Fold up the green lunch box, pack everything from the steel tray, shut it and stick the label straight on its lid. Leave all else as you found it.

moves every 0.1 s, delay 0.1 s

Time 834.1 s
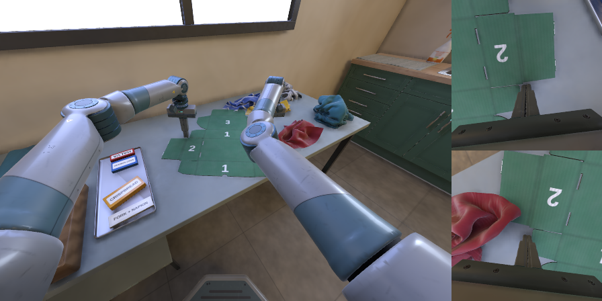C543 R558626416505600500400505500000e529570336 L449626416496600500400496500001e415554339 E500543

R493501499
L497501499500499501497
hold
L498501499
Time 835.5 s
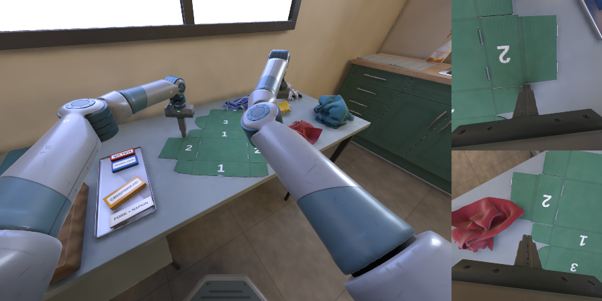C543 R557601416504600500400504505000e530555337 L447626416496600500400496499000e414554339 E500543

hold
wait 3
R501499498
hold
R501499497
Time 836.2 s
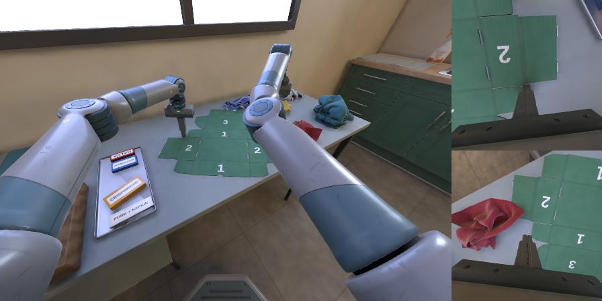C543 R557599416503600500400503505000e530553337 L447626416496600500400496499000e414553338 E500543

R501499498
hold
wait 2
R502499498500500499500
R504499498500499498500
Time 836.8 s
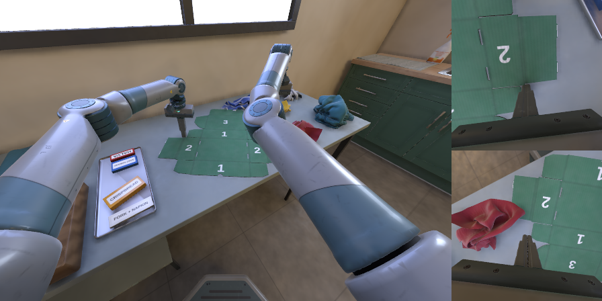C543 R557599416503600500400503505000e530553337 L447626416496600500400496499000e414553338 E500543

R507499497500497497500
R510499497499496496500
R514498496499495495500
R517498496498493494500
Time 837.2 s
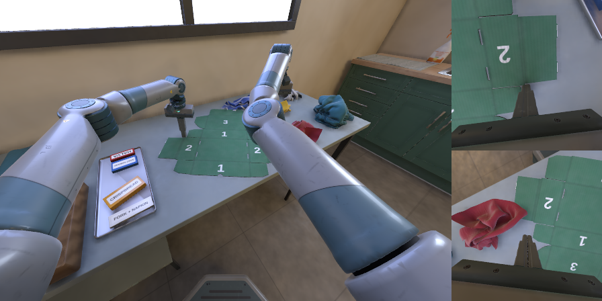C543 R559598415506600499400506502000e530554337 L447626416496600500400496499000e414553338 E500543

R520497495497492493500
R522496494496491491500
R525495493496490490500e510507503
R527495493495488489500e511509503
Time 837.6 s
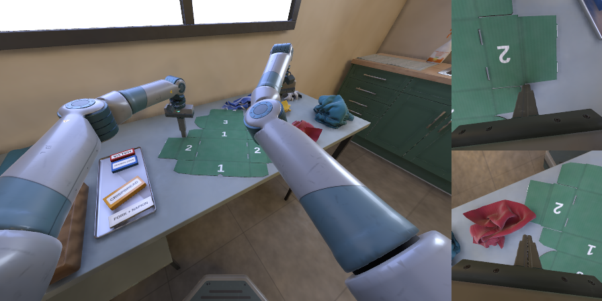C543 R565598414514599497401514493000e531555338 L447626416496600500400496499000e414553338 E500543

R530494492494487488500e511511502
R532492491493486487500
R533490490491486486500
R535487489489485485500
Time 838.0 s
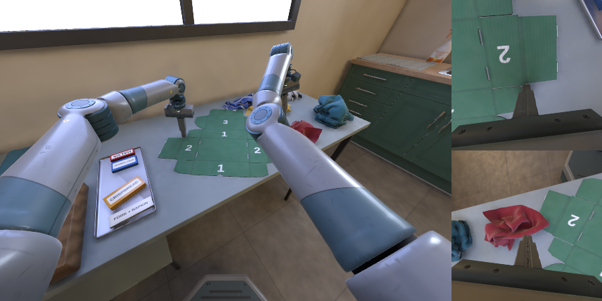C543 R575596412528596494406526477000e533558338 L447626416496600500400496499000e414554338 E500543

R535485488488484484500
R536483487486484483500e512510503
R536481486484484483500e513512502
R536478486482484482500e515512503
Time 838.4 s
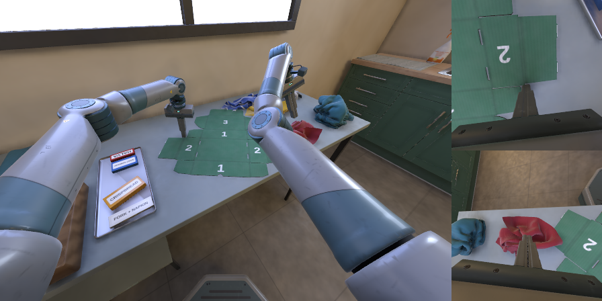C543 R585592409544589489416536460000e535561339 L447626416496600500400496499000e414554338 E500543

R534475485480484482500e514512503
R532473484478484482500e513513503
R529470484475485482500e513512501
R526468483473486482500e512512502
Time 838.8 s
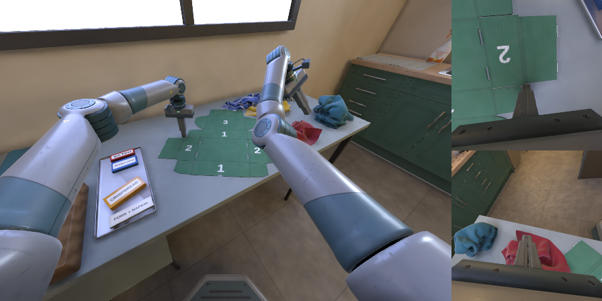C543 R598584404566572481437540434000e539566339 L447626416496600500400496499000e414554338 E500543

R523465483471488482500e512512500
R519464483469489482500e513515500
R514462484468491482500e514515500
R509461484466493482500e515516500
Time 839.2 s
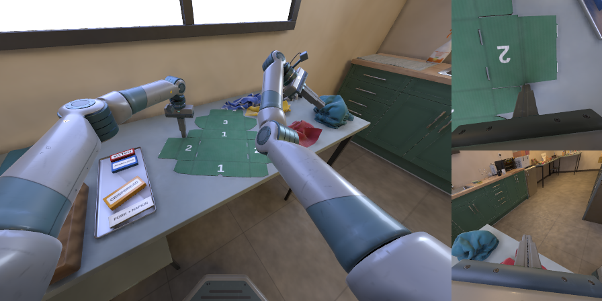C543 R606572399583549473456526414000e542572339 L447626416496600500400496499000e414554338 E500543

R503460485465496482500e513514499
R497461485463498482500e511516499
R491461486463501482500e512516498
R485463487462504483500e513516497
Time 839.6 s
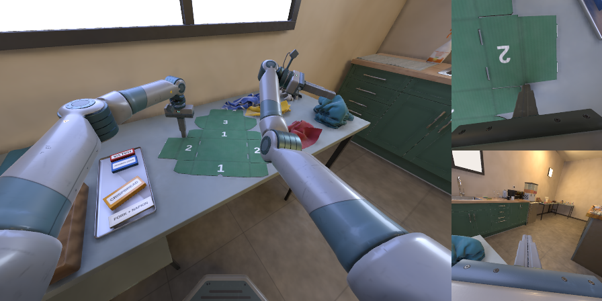C543 R608559394592518465465497406000e546578338 L447626416496600500400496499000e414554338 E500543

R479465488463507483500e514516497
R474467489463510482500e515517497
R472466488463516479500e521517496
R471464488463523473500e533517496
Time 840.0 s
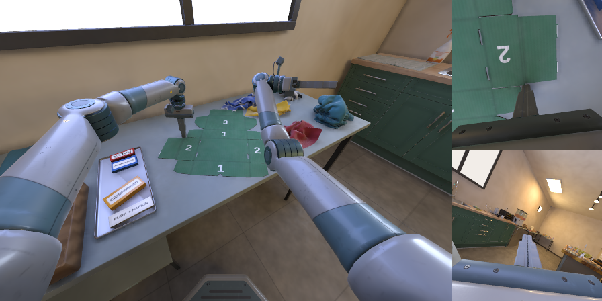C543 R602547391590482459456466417000e550585337 L447626416496600500400496499000e414554338 E500543

R470466489464530467500e544515498
R469473493466537464500e552511497
R470483498469543464500e555506497
R473494504473548465500e555500495
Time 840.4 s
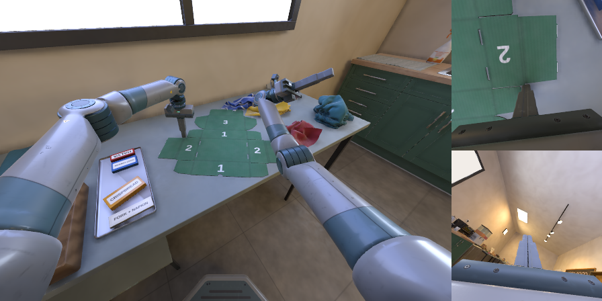C543 R591536388561436453422458454000e563592336 L447626416496600500400496499000e414554338 E500543

R472503509478550466500
R459509511486546466500
R436511509495538465500
R414513504502528466500
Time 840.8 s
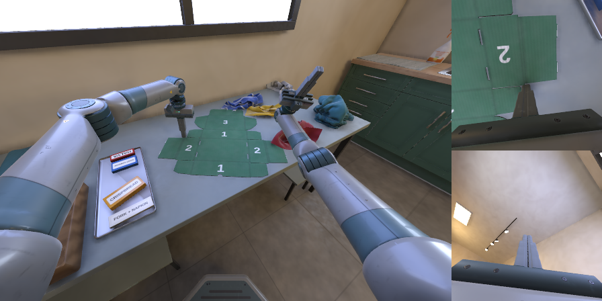C543 R580536390503410457401490513000e581593334 L447626416496600500400496500000e413554338 E500543

R403518499508521466500
R402527495512517467500
R408536493515515467500
R415545491518514468500
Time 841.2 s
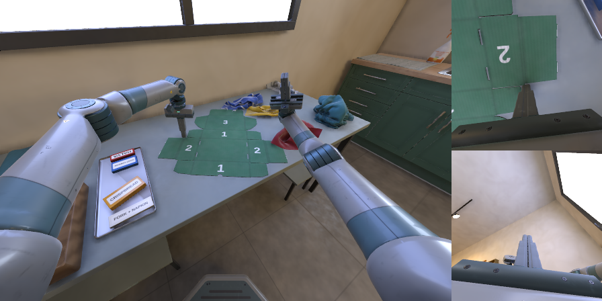C543 R551542392457420458413525542000e583589335 L447626416496600500400496500000e414554338 E500543

R425552490520512469500
R436554488523509469500
R449550487527507468500
R465543488532504467500
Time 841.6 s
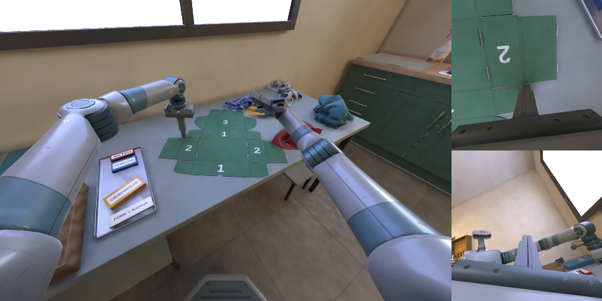C543 R524559389427451453433542561000e582585336 L447626416496600500400496499000e414554338 E500543

R481538490535502465500
R497536494537500465500
R509537498537499466500
R521537503537497468500
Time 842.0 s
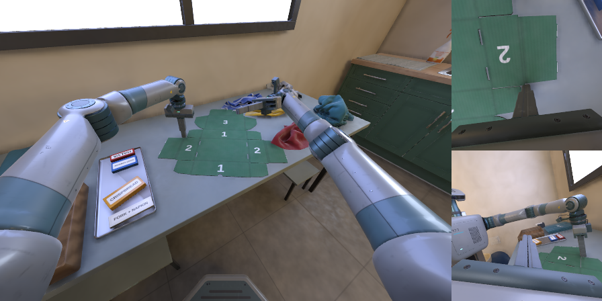C543 R515574386416503446451538579000e587574338 L447626416496600500400496499000e414554338 E500543

R530537507535496469500
R537534511533494471500
R543530513530493472500e518468497
R548525515528492474500e518467497
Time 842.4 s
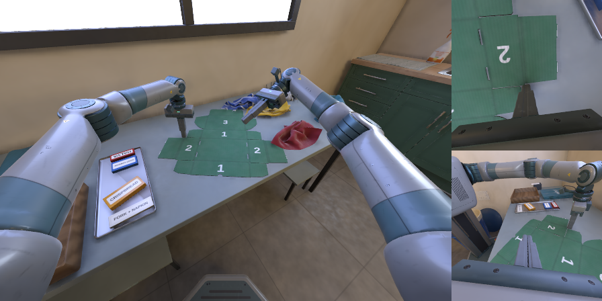C543 R524587389428553455458519589000e596563337 L447626416496600500400496500000e414554338 E500543

R550521516526491475500
R552516517524491476500
R551511516521490477500
R550508515519491479500e513477495
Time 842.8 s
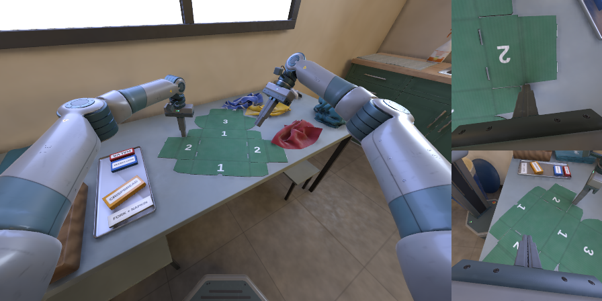C543 R538594394449580468453505588000e603552335 L447625416496600500400496500000e414553339 E500543

R547505514517491480500
R545502513515491482500
R541500512513492484500
R537498510510492486500
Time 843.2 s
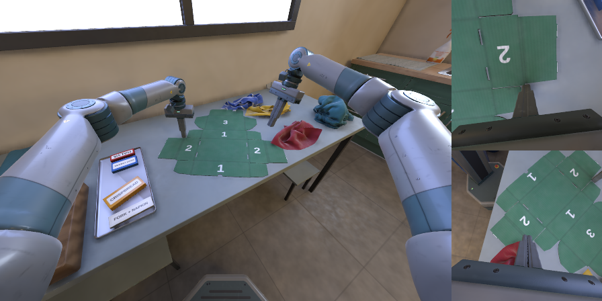C543 R557598400476596485443498582000e609546333 L447626416496600500400496499000e414554338 E500543

R533498509509493487500e506488495
R528497507507494489500e504487496
R523497505506495490500e503490497
R518496504505496492500
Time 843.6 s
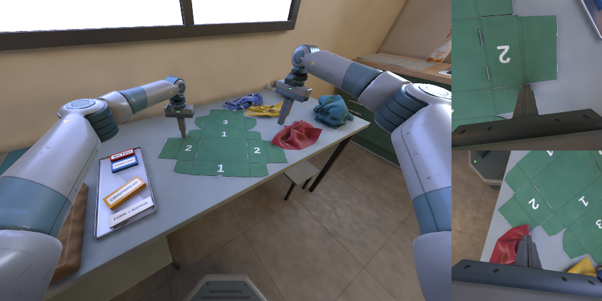C543 R568597403490599494437498577000e612541330 L447626416496600500400496499000e414554339 E500543

R513497503
R508498502502499497500
hold
hold
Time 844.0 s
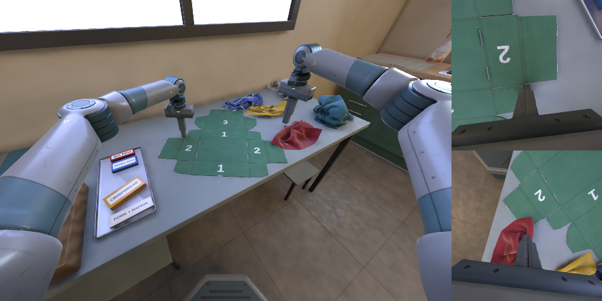C543 R574597405499600499433500574000e614539330 L447626416496600500400496499000e414554339 E500543

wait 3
R499498499
R498498499
hold
hold
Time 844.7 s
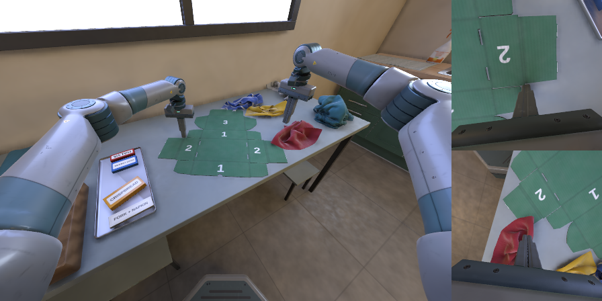C543 R574597405500600500433500574000e614539329 L447626416496600500400496499000e414554339 E500543

hold
R499499499500500500540
R499499499500500500540
R499499499500500500528
hold
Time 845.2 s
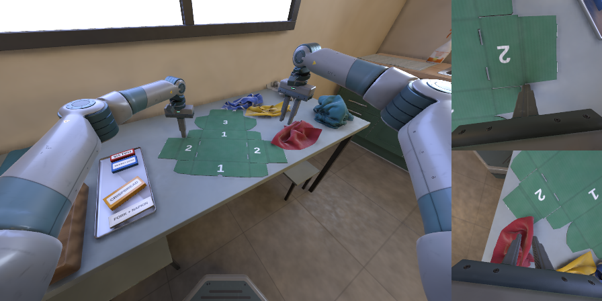C543 R574596405500600500433500574040e613539330 L447626416496600500400496499000e414554339 E500543

R500501499
R499519503501498499500
R498540508501496499500
R497558509
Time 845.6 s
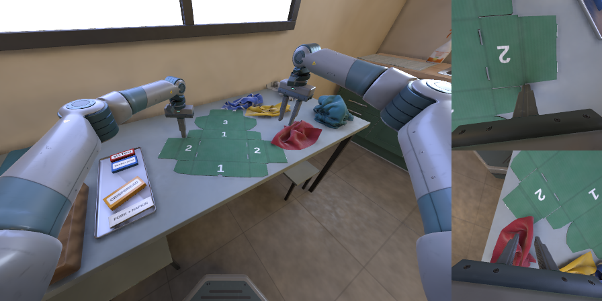C543 R574597405500600500433500574042e613540330 L447626416496600500400496499000e414554339 E500543

R497563506500497500500
R499554502
R499541500
R499523500
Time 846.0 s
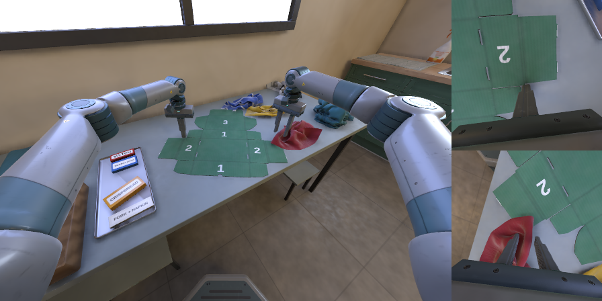C543 R573615408500600500430500572042e612550331 L447626416496600500400496499000e414554338 E500543

hold
R499502499
hold
hold
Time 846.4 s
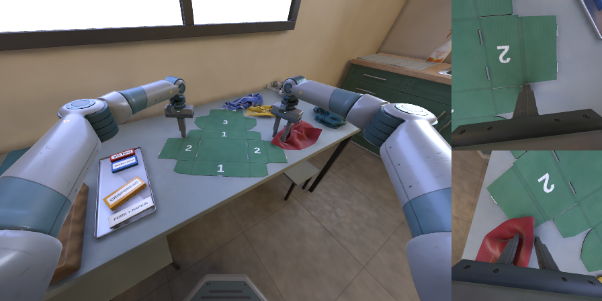C543 R573624408500600500430500571042e612553331 L447626416496600500400496499000e414554338 E500543

R500499499500500500497
hold
R500499499500500500497
hold
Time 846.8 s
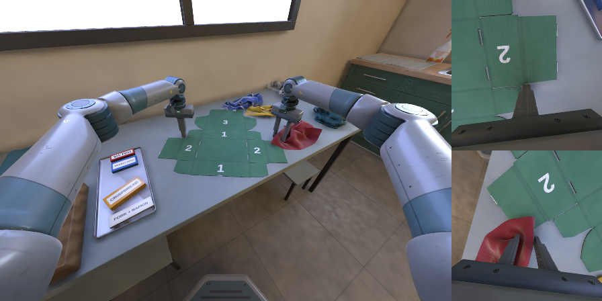C543 R573624408500600500430500571037e612553331 L447626416496600500400496499000e414554338 E500543

R499499499500500500497
hold
R499499499500500500497
hold
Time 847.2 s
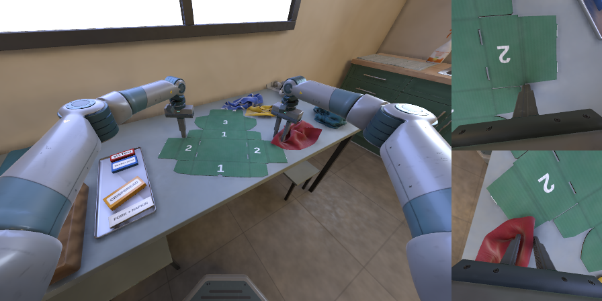C543 R573624408500600500430500571031e612554331 L447626416496600500400496499000e414554338 E500543

R500499499500500500497
hold
R500499499500500500497
hold
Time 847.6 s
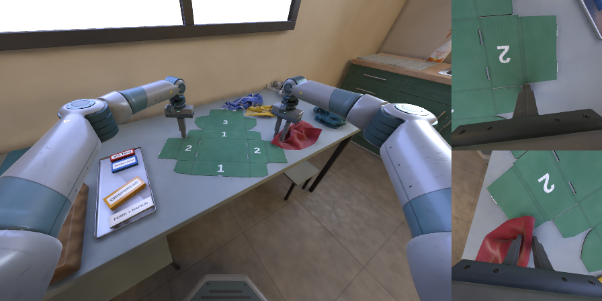C543 R573624408500600500430500571025e612554331 L447626416496600500400496499000e414554338 E500543

R499499499501500500497
hold
R499499499500500500497
hold
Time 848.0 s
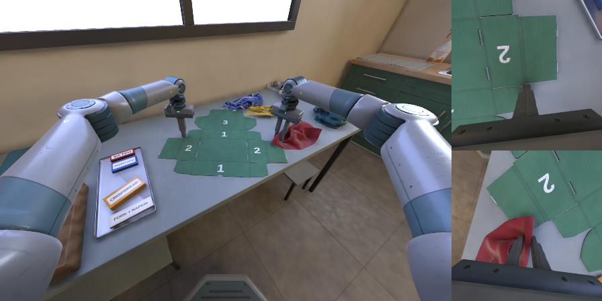C543 R573624408500600501430500571022e612554331 L447626416496600500400496499000e414554339 E500543

R500498499500500500497
hold
R500499499500500500497
hold
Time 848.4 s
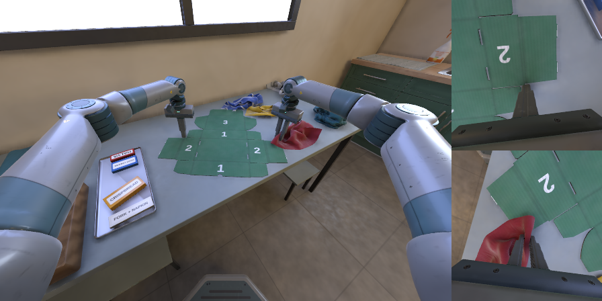C543 R573624408500600500430500571013e612553331 L447626416496600500400496499000e414554339 E500543

R499499499500500500497
hold
R499499499500500500497
hold
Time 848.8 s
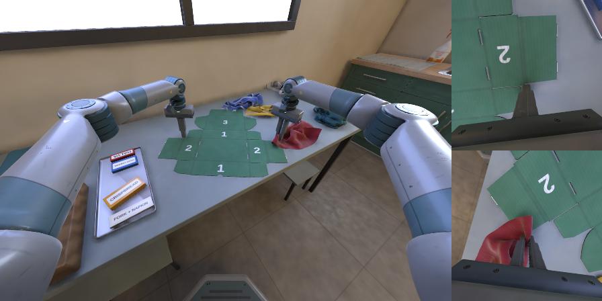C543 R573624408500600500430500571005e612553331 L447626416496600500400496499000e414554339 E500543

R500499499500500500497
hold
hold
hold
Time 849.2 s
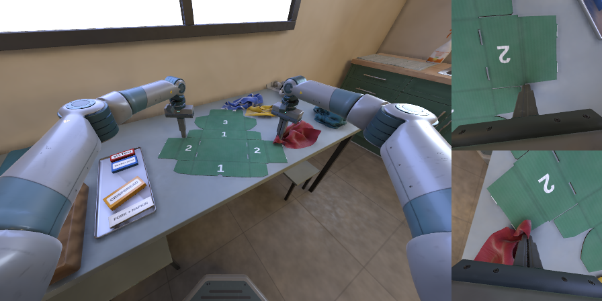C543 R573624408500600500430500571002e612553331 L447626416496600500400496499000e414554339 E500543

hold
R499499499500501500507
hold
hold
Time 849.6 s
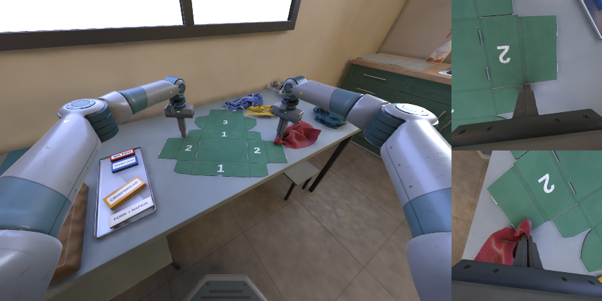C543 R573624408500600500430500571002e612553331 L447626416496600500400496499000e414554339 E500543

hold
R503494500
R507489500
R519487502
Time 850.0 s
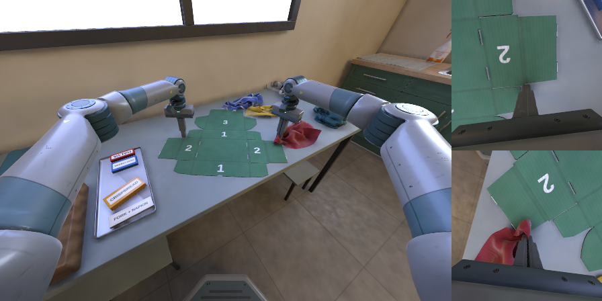C543 R574623408500600500430500572002e612553331 L447626416496600500400496499000e414554338 E500543

R530490503
R539496504
R542501504
R538506503
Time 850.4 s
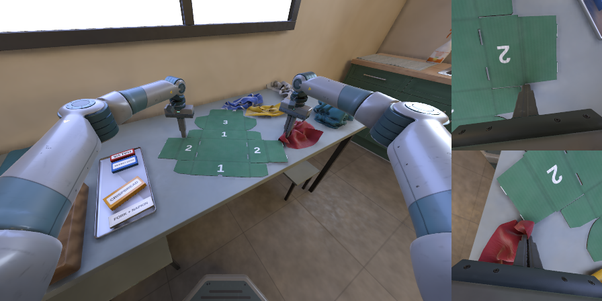C543 R584620409500600500430500572002e615552330 L447626416496600500400496499000e414554339 E500543

R532509501501500499500
R519507500
R509504499
hold
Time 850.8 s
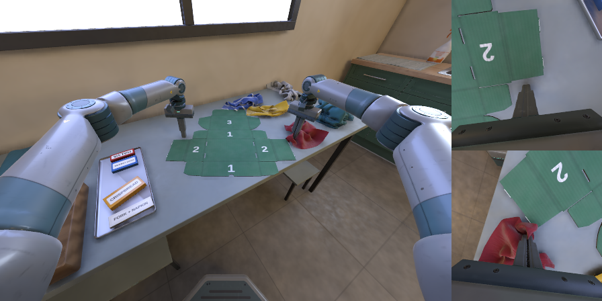C543 R593623410500600500430500572002e618553328 L447626416496600500400496499000e413554338 E500543

hold
hold
R499499499500500500526
hold
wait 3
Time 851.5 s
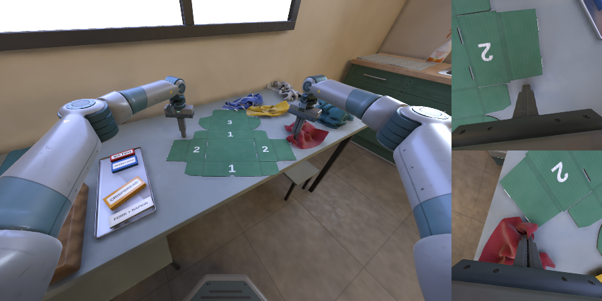C543 R594623410500600501430500572014e619553328 L447626416496600500400496499000e414554339 E500543

hold
hold
hold
hold
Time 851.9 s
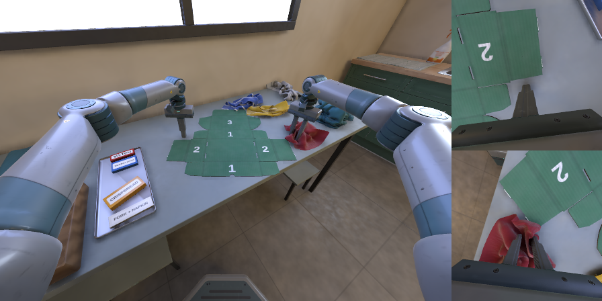C543 R594623410500600501430500572028e619553328 L447626416496600500400496499000e413554339 E500543

hold
hold
hold
hold
hold
hold
hold
R500499499
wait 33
R499497499 L500500498
R496480499 L499481496500502500500
R492458499500499500505 L498457492500505499500
R479449502502492499500 L497444477500505499500
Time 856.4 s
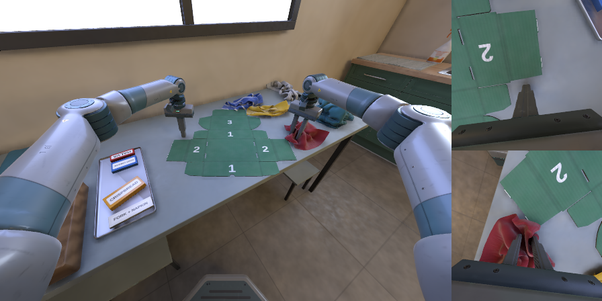C543 R593621410500600500430500572028e618553327 L447624415496600500400496501000e413553338 E500543

R464455505505482497505 L496448459500504499500
R449468510508473496500 L494461442
R439477514510469496506 L494471433
R434481516511467496500 L495475427
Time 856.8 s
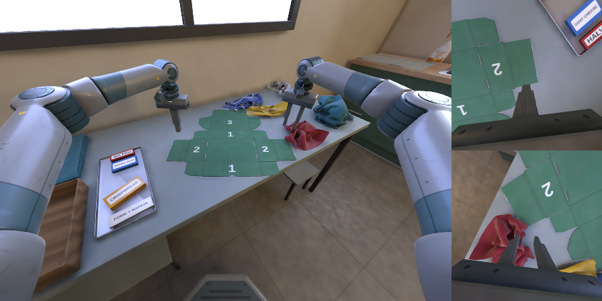C543 R581606413502600507417498555045e615545329 L445608402496600501400496505000e401544333 E500543

R431482517511466496506 L495477424e454486471
R431482517511466495500e465490514 L495476423
R431482516511466496500 L495477423
R445485512509473497500 L497482438
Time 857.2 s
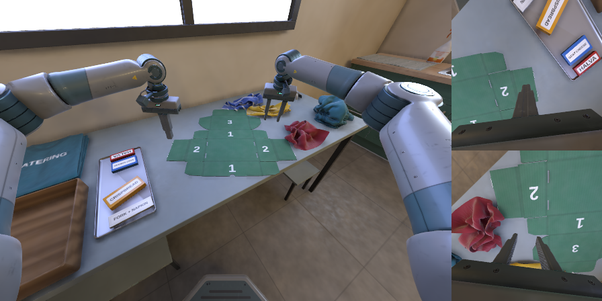C543 R559600419502598520402498518050e606542334 L444599377496600501400496505000e383539323 E500543

R467492507505484498500 L498489462
hold
hold
R501500499
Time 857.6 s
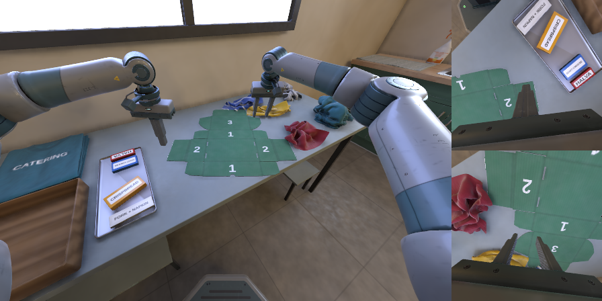C543 R547598422500597526400501499050e599540336 L443596365497600501400497505000e376537317 E500543

L501499498500500500500
hold
hold
hold
